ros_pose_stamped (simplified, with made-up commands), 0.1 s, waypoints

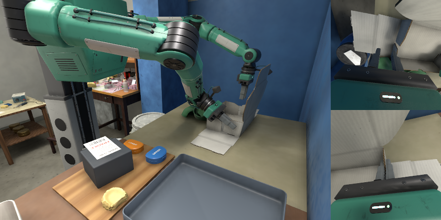R 630 78 51, 81 -26 -52, -31 -95 -1, 2. L 680 348 99, -8 -5 -100, -32 -94 7, 29. Base. Camera 578 -649 396, -30 88 -37, 95 31 -3
right_pose: {position: {x: 0.6299, y: 0.0779, z: 0.0509}, orientation: {x: 0.860, y: -0.139, z: 0.485, w: 0.074}}
right_gripper: {position: 0.0024}
left_pose: {position: {x: 0.6798, y: 0.3478, z: 0.0986}, orientation: {x: 0.985, y: -0.164, z: -0.036, w: 0.032}}
left_gripper: {position: 0.0288}
base: {forward: 0.0000, left: 0.0000, turn_left: 0.000}

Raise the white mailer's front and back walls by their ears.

right_pose: {position: {x: 0.6303, y: 0.0772, z: 0.0424}, orientation: {x: 0.861, y: -0.138, z: 0.483, w: 0.076}}
right_gripper: {position: 0.0030}
left_pose: {position: {x: 0.7023, y: 0.3916, z: 0.0850}, orientation: {x: 0.982, y: -0.175, z: 0.007, w: 0.076}}
left_gripper: {position: 0.0001}
base: {forward: 0.0004, left: 0.0003, turn_left: 0.000}
